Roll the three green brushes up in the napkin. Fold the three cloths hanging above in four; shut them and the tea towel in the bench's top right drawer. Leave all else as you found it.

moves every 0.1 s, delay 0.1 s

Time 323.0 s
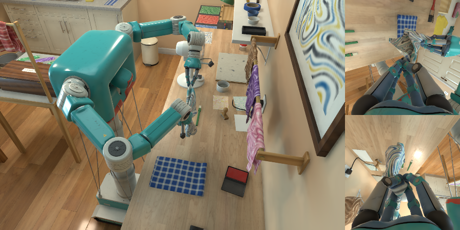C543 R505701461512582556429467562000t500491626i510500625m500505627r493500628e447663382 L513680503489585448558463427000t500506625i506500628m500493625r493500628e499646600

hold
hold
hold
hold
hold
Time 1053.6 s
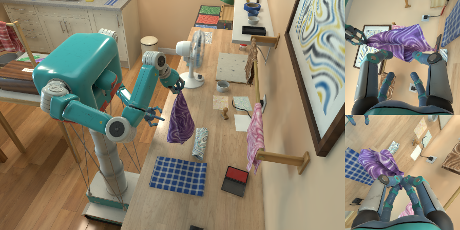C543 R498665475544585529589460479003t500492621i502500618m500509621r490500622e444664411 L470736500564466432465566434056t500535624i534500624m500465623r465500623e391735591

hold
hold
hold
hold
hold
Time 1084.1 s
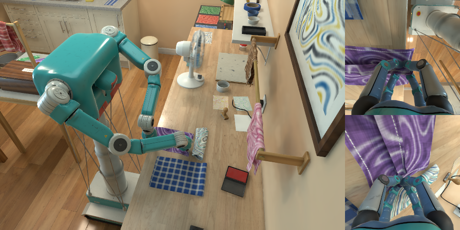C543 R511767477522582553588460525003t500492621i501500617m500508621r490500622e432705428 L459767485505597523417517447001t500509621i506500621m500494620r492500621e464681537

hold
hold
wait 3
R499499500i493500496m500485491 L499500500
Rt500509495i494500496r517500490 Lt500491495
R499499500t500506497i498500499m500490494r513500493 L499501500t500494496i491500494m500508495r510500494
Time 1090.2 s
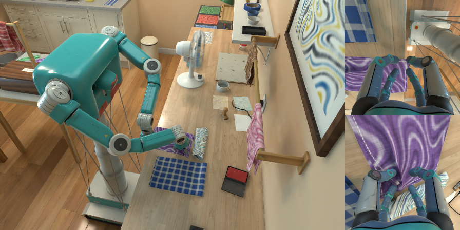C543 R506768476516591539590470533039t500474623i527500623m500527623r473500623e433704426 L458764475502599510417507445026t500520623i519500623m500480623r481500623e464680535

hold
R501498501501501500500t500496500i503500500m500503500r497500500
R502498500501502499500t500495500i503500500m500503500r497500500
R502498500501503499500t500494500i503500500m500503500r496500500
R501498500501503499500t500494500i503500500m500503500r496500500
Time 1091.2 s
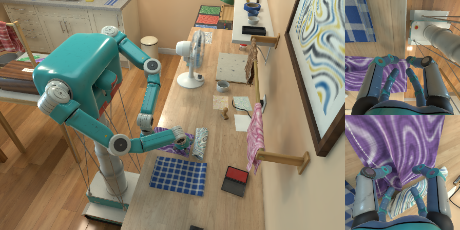C543 R508767476520589541591468526060t500462623i535500623m500535623r465500623e432705426 L458764475502599510417507445026t500520623i519500623m500480623r481500623e464680535

R501498500501502499500t500495500r497500500
R501499500501502499500t500494500i504500500m500504500r496500500
R501499500501503500500
R501498500501503500500t500494501i504500500m500504500r496500500
R501498500501502499500
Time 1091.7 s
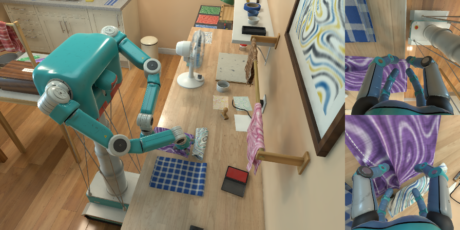C543 R509767476522588541592467521070t500457622i540500623m500540623r460500623e432705426 L458764475502599510417507445026t500520623i519500623m500480623r481500623e464680535

R501499500501502499500
Rt500498500
Rt500499500r499500500
Rt500502500i495500499m500495499r505500499
Rt500507500i489500499m500489499r510500499
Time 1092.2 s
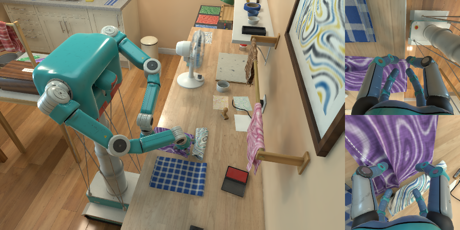C543 R510766476524588542592466519074t500454623i542500623m500542623r458500623e432705426 L458764475502599510417507445026t500520623i519500623m500480623r481500623e464680535

Rt500511499i485500497m500485497r515500497
R499498500i490500498m500490498r510500498
R499496499t500497500i510500501m500510501r491500501
R498496498
Rt500494501
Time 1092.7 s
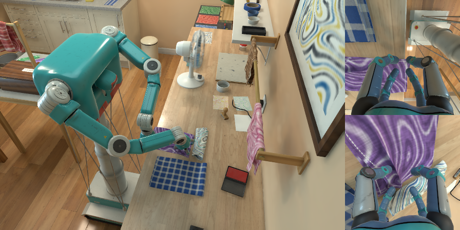C543 R510766475524588542592466519060t500461623i535500622m500535622r465500622e432705426 L458764475502599510417507445026t500520623i519500623m500480623r481500623e464680535

hold
hold
R499498499
R498498497
R498498495
R499498495
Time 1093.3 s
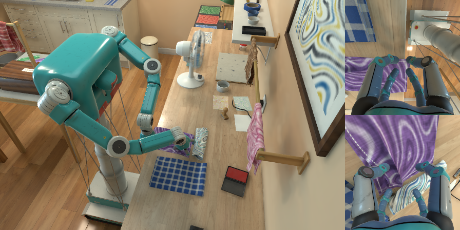C543 R509766474524588542592466519072t500457623i543500623m500543623r458500623e431705424 L458764475502599510417507445026t500520623i519500623m500480623r481500623e464680535

R499497496
R498497496t500501500i499500500m500499500r501500500
R496493496t500504500i495500500m500495500r505500500
R493488496499499501500t500501500i499500500m500499500r501500500
R490485497498499501500t500503500i495500500m500495500r504500500
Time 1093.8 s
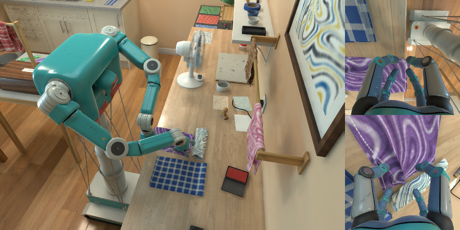C543 R509765472524588542592466519070t500459623i542500623m500542623r459500623e430706422 L458764475502599510417507445026t500520623i519500623m500480623r481500623e464680535

R490485498498499501500i498500500m500498500r501500500
R488489499496495499500t500503500i497500500m500497500r503500500
R486492499494490496500t500501500i499500500m500499500r501500500
R484494500492487495500t500504499i494500499m500494499r506500499
R483495500492486495500t500501500i499500500m500499500r501500500
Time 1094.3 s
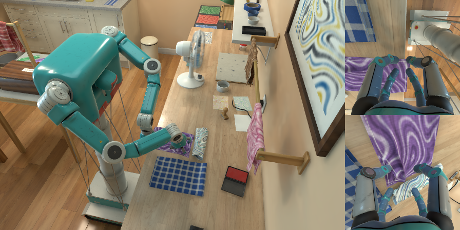C543 R503759471522590538590466529063t500462623i538500623m500538623r462500623e428705416 L458764475502599510417507445026t500520623i519500623m500480623r481500623e464680535

R484495501492486494500
R484496500492486494500
R484495500492486495500
R484495500491486495500
R483495501491486494500
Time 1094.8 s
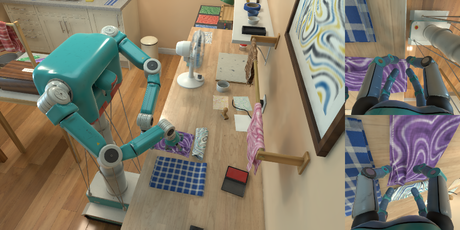C543 R494757470523593529575464556060t500463623i537500623m500537623r464500623e426704410 L458764475502599510417507445026t500520623i519500623m500480623r481500623e464680535

R484495500492486494500
R488497500495490496500
hold
R498499501
hold
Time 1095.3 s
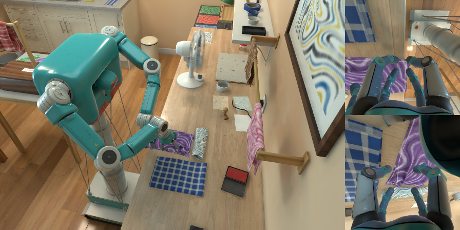C543 R488756470524594523559466573060t500463623i537500623m500537623r464500623e425703406 L457764475502599510417508445026t500520623i519500623m500480623r481500623e463680535

Rt500501500i499500500m500499500 Li501500500r499500500
R501499501498498498500 L498495504500504499500
R505498501496495497500t500502500r501500500 L495491510499511497500
R507498501496492497500t500504499i495500499m500495499r505500499 L493489514498515496500
R507498501496491497500t500501500i499500500m500499500r501500500 L493489514498516496500t500501500i501500500m500499500r499500500
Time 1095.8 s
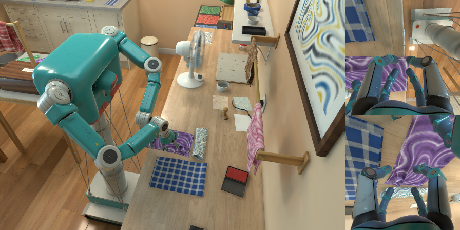C543 R489756470525594522556467576059t500464623i536500623m500536623r464500623e426702407 L457763477506599509413509452026t500520623i520500623m500480623r480500623e466678537

R507498501495491497500 L493490513498516496500
R508497501495492497500t500500501i500500501m500500501r500500501 L493489513498516496500t500501500
R507498501496492497500t500501500 L493489514498516496500
R507498501496491497500i499500500m500499500 L493489514498516496500t500501500m500499500r499500500e508484508
R507498500496491497500r501500500 L493490514498516496500
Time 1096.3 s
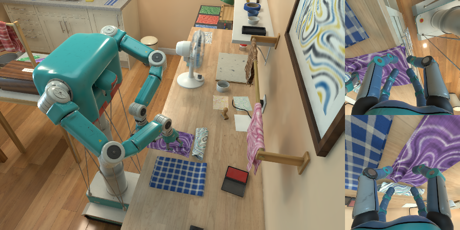C543 R493755471527595519541471587055t500466623i534500623m500534624r466500623e429699409 L454757484515599501403515479028t500521623i521500623m500479623r479500623e471671543

R507498500496491497500t500501500i499500500m500499500r501500500 L494490513498515495500i501500500
R507499502495491497500i499500500m500499500r501500500 L494491513498515495500
R507499502495491497500r501500500 L495492512498516496500t500501500i501500500m500499500r499500500
R507499502494491496500 L496494512500516496500i501500500
R506500502492491496500t500501500i499500500m500499500r501500500 L496496511502515495500t500502500i502500500m500498500r498500500
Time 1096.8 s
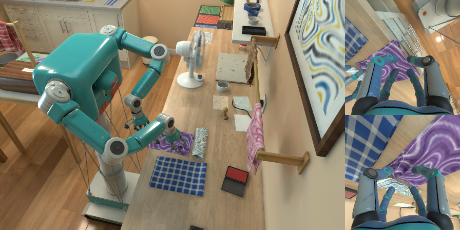C543 R498755471529595516524477594053t500467623i533500623m500533623r467500623e433696412 L451753491522597492403523507030t500522623i522500623m500479623r478500623e475664547

R505500503491490495500 L497498509504515494500t500501500r499500500e498490493
R506500504490489495500 L498499508505515494500t500501500m500498500r498500500e497490491
R506501504490490495500 L498500508505515495500t500501500i501500500r499500500e497492492
R506501504490490494500r501500500 L498501508505515495500t500502500i501500500r498500500
R506502504491490494500 L498501508505515495500t500501500i501500500m500499500r499500500
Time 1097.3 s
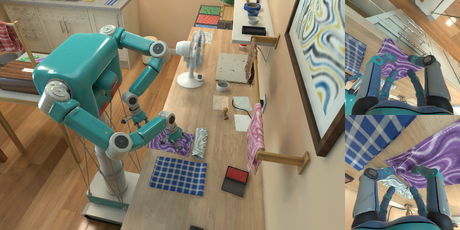C543 R502756472535594506505492600051t500468623i532500623m500532623r467500623e436694416 L450753496529595491412530536034t500524623i523500623m500476623r476500623e474659545

R506502504491490495500 L498500508505515494500t500501500i502500500m500498500r499500500
R506501504490490495500 L499500508505516494500t500501500r499500500
R506501504490489495500t500501500i499500500m500499500 L498501508505516495500r498500500
R506501504490490495500 L498501508505515495500t500501500i501500500
R506501505490490494500 L499501508505515494500t500502500i502500500m500499500e495495491
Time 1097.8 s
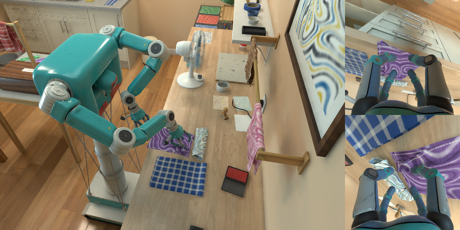C543 R506758474543590497485510598050t500468623i532500623m500532623r468500623e439692421 L450754500535593490429534562037t500525623i525500623m500474623r475500623e473656542

R506502504491490494500 L499501508505515494500r499500500e494492489
R506502504491489495500r501500500 L498501508505515494500m500498500r499500500e496494492
R505501504490489495500 L498500508505515495500t500501500r499500500e495495492
R506501503490490495500 L498501508505515495500t500501500i501500500m500498500r498500500
R505503504490490495500 L499501508505515494500t500501500
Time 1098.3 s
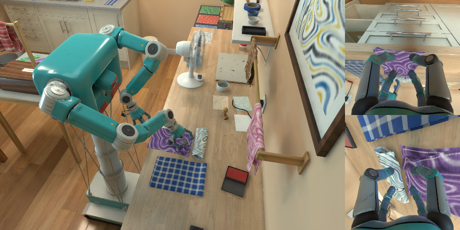C543 R510759476553584491469530590049t500469623i531500623m500531623r469500623e441691426 L450755504542590487453533582041t500527623i527500623m500473623r473500623e470653537

R504503503491490495500 L499501508505515494500t500501500i502500500
R503503502493493496500 L499501508505515495500t500501500m500499500r499500500e498501496
R502504502 L499502507505515495500t500501500m500499500r499500500e501506502
R501505501e499503503 L500502506506515494500t500501500i501500500m500499500e499507499
R500505500e498501503 L500503505507514493500t500501500i501500500m500499500r499500500e497507496
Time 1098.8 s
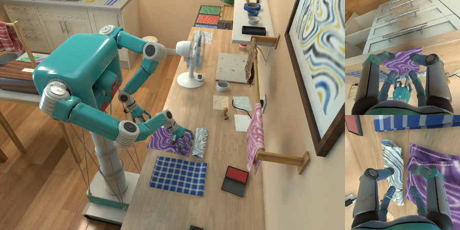C543 R512762477560579487459544580049t500469623i531500623m500531623r469500623e442691430 L450756508546587483482528594044t500529623i529500623m500471623r471500623e469653535

R499505500e499501504 L500504504508513494500t500501500m500499500e497509497
R499506500 L500506504509512494500t500501500i501500500m500499500r499500500e499511499
R499506501 L501506504509513493500t500501500m500499500r499500500e499514500
R499506501 L501505503509513493500e499515501
R499504500 L500503502507509496500e500510502
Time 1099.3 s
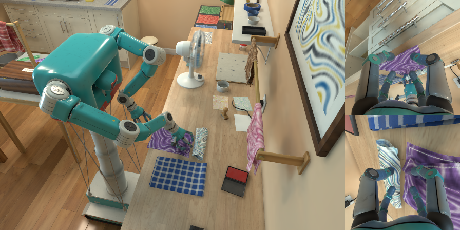C543 R513765477560579487460544580049t500469623i531500623m500531623r469500623e442692432 L451759511552584483509515599047t500530623i530500623m500470623r470500623e468658534

R499501500
hold
L499499500
Rt500498500i501500500m500501500r498500500 L499499500500500499500t500501500i501500500m500499500r499500500
R499498499 L499501501502504497500e499505499
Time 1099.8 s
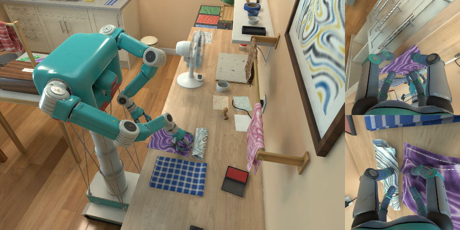C543 R513767477560579487460544580049t500469623i531500623m500531623r469500623e441693433 L451760511554583484517508598048t500531623i530500623m500470623r470500623e468661534

R500497498 L500504502506509495500i501500500e500509501
Rt500498500i503500500m500503500r497500500 L501505503508512494500e500513503
R501497498t500499500i502500500m500502500r498500500 L501505504509513494500t500501500i501500500m500499500r499500500e499513502
R500498498t500496500i504500500m500504500r496500500 L501506504509513494500e499513502
R500497498t500499500i502500500m500502500r499500500 L501506503509513493500i501500500m500499500r499500500e499513502
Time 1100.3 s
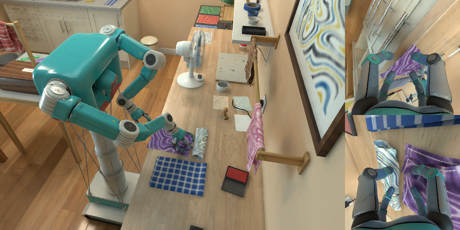C543 R513766477560579487460544580054t500466623i534500623m500534623r466500623e441693432 L451762512558580483533496594050t500532623i532500623m500469623r469500623e467665535

R500497498t500496500i505500500m500505500r496500500 L500506503509513493500e496511498
Rt500499500i502500500m500502500r499500500 L500505504509513494500t500501500i501500500m500499500r499500500e496509498
R500498498t500495500i505500500m500505500r495500500 L500505503509513494500e497510500
R500498498t500499500i501500500m500501500r498500500 L501506503509512493500i501500500m500499500r499500500e499511502
R500498498t500494500i506500500m500506500r494500500 L501506503509513493500t500501500m500499500e499512503
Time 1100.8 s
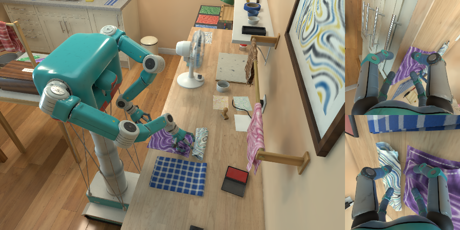C543 R513766475560579487460544580062t500462623i538500623m500538623r463500623e441692431 L452766514563576482553476581052t500533623i533500623m500467623r467500624e466671535

R500497499t500499500i502500500m500502500r498500500 L501506504509513494500i501500500m500499500r499500500e499512504
R500497498t500494500i506500500m500506500r494500500 L501505504509513494500i501500500m500499500e500511505
R500497498 L501505504509512494500e499512505
L501504502506509495500e499509504
L500501501
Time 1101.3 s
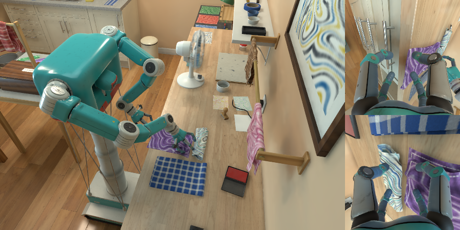C543 R514765474560579487460544580075t500456623i544500623m500544623r456500623e442692430 L453769515567571478566457561054t500534623i534500623m500466623r466500624e466677537

hold
hold
R499497499
R499496499i501500500m500501500r499500500
R500494498
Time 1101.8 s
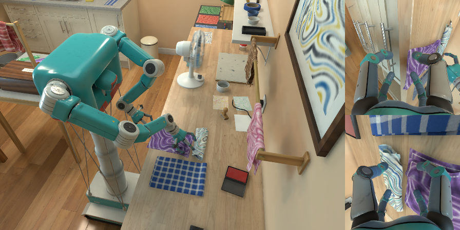C543 R514765474560579487460544580077t500454623i545500623m500545623r455500623e442692430 L453770516567570477567454558054t500534623i534500623m500466623r466500624e466678537

R499493499i500500499m500500499r500500499
R494489500500499499500i499500500m500499500r501500500
R488485501t500501500
R484484500500500499500t500505500i493500500m500493500r507500500
R479487502500501499500t500503500i497500500m500497500r503500500
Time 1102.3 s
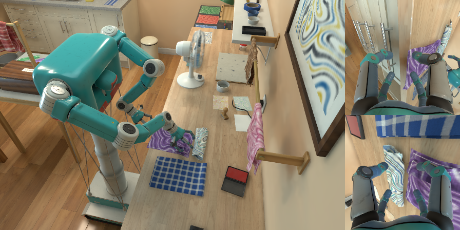C543 R511760474561578488459544580076t500455623i545500623m500545623r455500623e442690426 L453770516567570477567454558054t500534623i534500623m500466623r466500624e466678537

R472492503500500498500t500505499i493500499m500493499r507500499
R465496504501499497500t500502500i499500500m500499500r501500500
R460499505501498497500t500505499i493500499m500493499r507500499
R456501505501498497500t500502500i499500500m500499500r501500500
R455501506501499497500t500504500i494500500m500494500r506500500
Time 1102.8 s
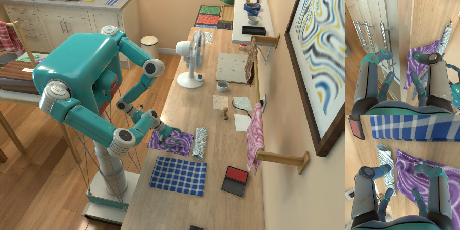C543 R493757476565576490460545580063t500461623i537500622m500537623r463500622e439691418 L453770515567570477567454558054t500534623i534500623m500466623r466500624e466678537

R455502506501499497500t500502501i499500501m500499501r501500501
R455502506501498497500t500504500i495500500m500494500r505500500
R455503506501498497500t500502500i499500500m500499500r501500500e490513497
R457504506501499497500t500504499i494500499m500494499r506500499
R460505506501499497500t500501500i501500500m500501500r499500500
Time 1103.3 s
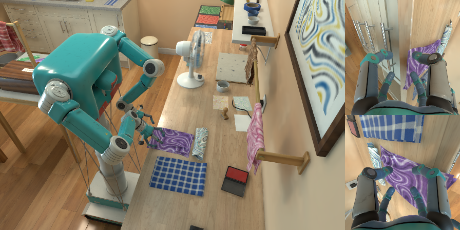C543 R470759479569572493460545580054t500465623i534500623m500533623r466500623e432698414 L453770516567570477567454558054t500534623i534500623m500466623r466500624e466678537

R466508505501499498500
R471511505
R475513505
R478514505
R479515504
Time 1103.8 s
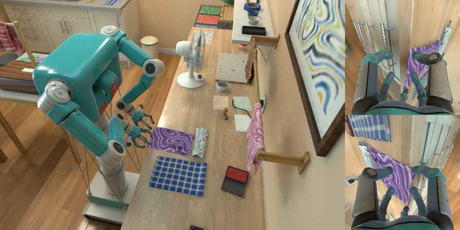C543 R454765481571571495460546580054t500466623i534500623m500534623r466500623e426707416 L453770516567570477567454558054t500534623i534500623m500466623r466500624e466678537

R480514504
R487509503
hold
hold
hold
R505501499 L505501498
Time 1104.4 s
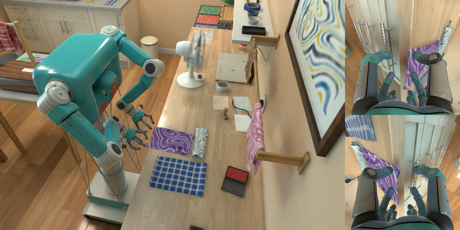C543 R447770483571571495460546580054t500466623i534500623m500534623r466500623e422712418 L453770516567570477567454558054t500534623i534500623m500466623r466500624e466678537

R510504498 L510504497e505503509
R513505498 L513505497e508507517
R513505498 L513506497t500499500i499500500m500501500r501500500e508508519
R511503498t500504499i494500499m500494499r506500499 L512504497e506506515
R510500498t500502500i497500500m500498500r503500500 L510502498i498500500m500502500r502500500e505504512
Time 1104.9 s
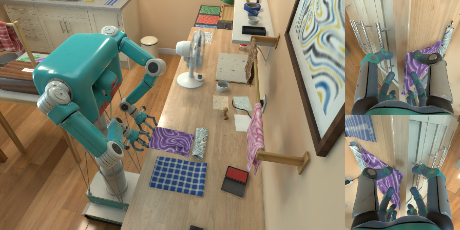C543 R452773482571571495460546580054t500466623i534500623m500534623r466500623e423711418 L459772514567570477567454558054t500534623i534500623m500466623r466500624e468680543

R511499497t500503499i495500499m500495499r505500499 L509501498t500495499i493500498m500507498r508500498e504503511
R510499498t500500501i500500501m500500501r500500501 L509501498t500499500i498500500m500502500r502500500e504503511
R506500499t500503499i496500499m500495499r504500499 L506502499t500499500e503505510
R502501499t500500501i501500501m500501501r499500501 Le502505508
R500501499 L500501500r499500500
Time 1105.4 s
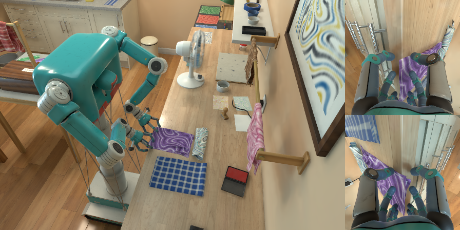C543 R457773481571571495460546580047t500469623i530500623m500530623r470500623e425709417 L463774513567570477567454558048t500531623i530500623m500470623r470500623e470682549

R500501500t500501501i500500501m500500501r501500501 Li499500500m500501500r501500500
Rt500504499i494500499m500494499r506500499 Lt500496499i493500498m500507498r507500498
R499498501t500503500i497500500m500496500r503500500 Lt500497500i496500500m500504500r504500500
R498497500t500503499i496500499m500495499r504500499 L498498500t500497499i496500499m500504499r504500499
R498497500t500507498i491500497m500491497r509500497 L498497500t500493498i491500497m500508497r508500497
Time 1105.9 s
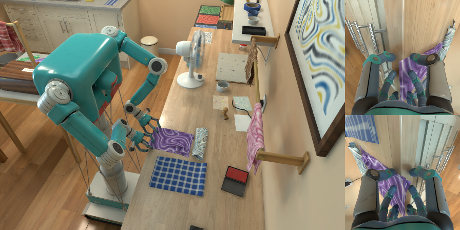C543 R458774481571571495460546580040t500472623i527500623m500526623r473500623e425709417 L464775513567570477567454558042t500529623i527500623m500473622r474500623e470683550

Rt500501500i499500500m500499500r501500500 Lt500488496i484500494m500516494r516500494
R499498500t500503500i495500499m500495499r505500499 L499497501m500513495
R499497500t500500502i501500502m500501502r499500502 Lt500500502i502500503m500497503r494500503
R499497500t500501500i499500500m500499500r501500500 L500498500t500502502i502500502m500496503r498500502
Rt500506498i492500497m500492497r508500497 L500498500t500499501i498500501m500501501r503500500
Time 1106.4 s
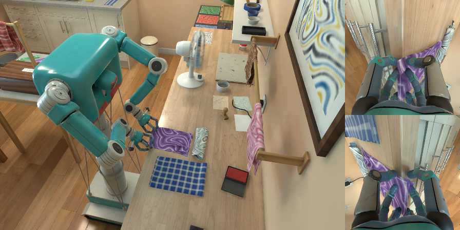C543 R457773481571571495460546580031t500477623i522500622m500521622r478500622e425709417 L463774513567570477567455558020t500519620i515500619m500485619r484500619e471683550

R499498501t500505501i497500501m500496501r503500501 L500498500t500495498i494500498m500507498r509500497
R498497501t500503501 L500497500t500496499m500506498r507500498
Rt500502501i499500502m500499502r501500502 L500497500t500497499i493500498m500505499r505500499
R499498500i499500500m500499500r501500500 L500497500
R499498500t500507497i490500496m500490496r510500496 Lt500497499i493500498m500504499r504500499
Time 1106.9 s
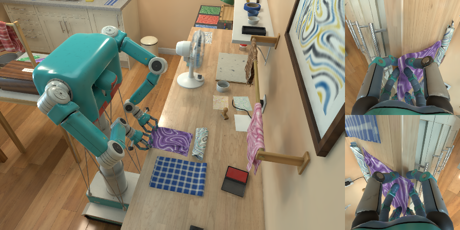C543 R457772481571571495460546580022t500481623i519500623m500517623r481500623e425709417 L463773513567571477567455558015t500516620i515500620m500488619r488500619e471683550

Rt500502500i497500500m500499500r502500500 L500498500t500496499i492500497m500505498r505500498
Rt500504499i494500498m500494498r506500498 Lt500495499i491500496m500506497r506500497
Rt500507497i489500495m500489495r511500495 Lt500495499i490500496m500507497r508500497
Rt500510495i486500492m500485492r514500492 Lt500495498i490500495m500508496r510500495
Rt500505498i493500497m500492496r508500497 Lt500494497i489500495m500510495r511500495
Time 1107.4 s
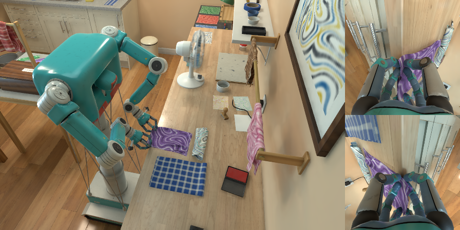C543 R457772481571571495460546580008t500488621i510500620m500510621r489500621e425709417 L462773513567571477567455558009t500512620i511500619m500490619r489500619e471682550

Rt500501500i498500499m500496498r504500498 Lt500493497i488500494m500512494r513500494
Rt500499501i500500501m500498500r502500500 Lr513500493
Rt500499501i501500501m500499500r501500500
Rt500499501i502500501m500500501r500500501 Lm500511494r512500493
Rt500499501r499500501 Lt500495498i492500496m500509496r510500495
Rt500499501i502500501m500501500 Lt500497499i493500497m500507497r508500496
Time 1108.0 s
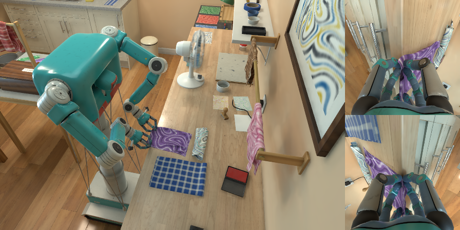C543 R457772481571571495460546580007t500489622i510500621m500509622r489500621e425709417 L462773513567570477567454558007t500511620i509500620m500491620r490500620e471682550

Lt500498499i495500498m500505497r507500497
Lt500496498i493500497m500507496r509500496
R500497500i501500501m500501501r499500501 L501499499t500495498i491500496m500510495r511500495
R500496500m500502501e503497501 L501497499t500494497i490500495r512500494
R500496500t500504498i496500498m500496498r505500498 L501496499m500510494
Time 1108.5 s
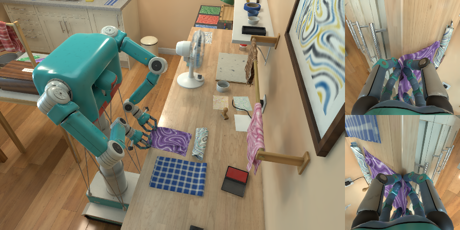C543 R456772481571571495460546580009t500488623i512500622m500511622r488500622e425709417 L462772513567570477567454558007t500511620i509500620m500491620r490500621e471682550

R499496500t500508496i489500494m500489494r511500494 L501496500t500494497m500511494
R499496500t500510495i486500492m500485492r515500492 L499496500t500496498i493500496m500508495r510500495
R499495500 L498496500t500499500i498500499m500503498r505500498
R499496500m500488493r512500493 L499496501t500500501i499500500m500502499r503500499
R499496500 L499496501
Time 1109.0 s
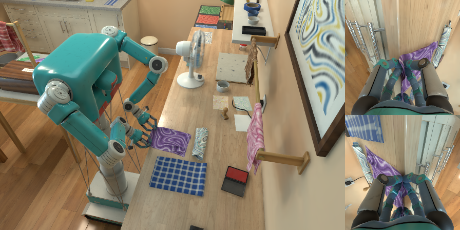C543 R456770481571571495460546580003t500491621i509500621m500508621r491500621e426708417 L462771513567570477567454558006t500510620i508500620m500491620r490500621e471681550

L499497500r504500498
R499498500 L499498500m500503499r505500498
Lt500499499i497500499
Rr512500493
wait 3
R498492501501500502500 L498492501501500503500
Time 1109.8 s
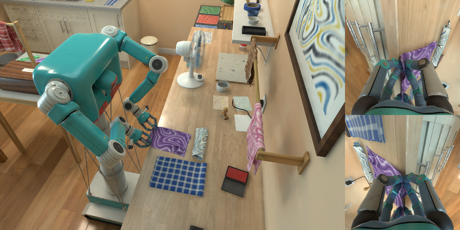C543 R456770481571571495460546580003t500491621i509500621m500508621r491500621e426708417 L462770513567570477567454558007t500511621i508500621m500491621r490500622e471681550

R496486501501500505500 L496486501501500506500
R496483500501500508500 L496483501501500508500
R495484501502500509500 L495483501502500509500
R495484501502500509500m500488493 L495484501502500509500
R494484501502500509500 L494484501502500509500
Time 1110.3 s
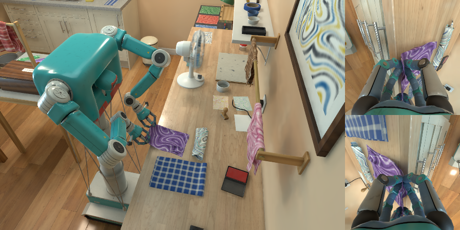C543 R454763481562579497455538581003t500491621i509500621m500508621r491500621e428704414 L460763514558579479573462557007t500511621i508500621m500491621r490500622e475673553

R495484501502500509500 L494484501502500509500
R495484501502500509500 L494484501502500509500
R494485501502500510500 L494485501502500509500
R494485501501500509500 L495485501502500509500
R494485501501500509500 L495485501502500509500
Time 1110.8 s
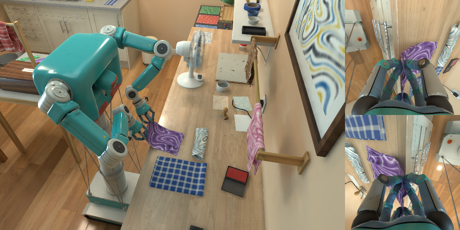C543 R451755482547588500450527582003t500492621i509500621m500508621r491500621e430700411 L457756514544588482578472556007t500511621i508500621m500491621r490500622e478663557

R494485501502500509500 L494485501502500509500
R494485501502500509500 L494485501501500509500e502481506
R495486501502500509500 L494486501501500509500
R497491501 L496491501501500506500
R498496501500500502500
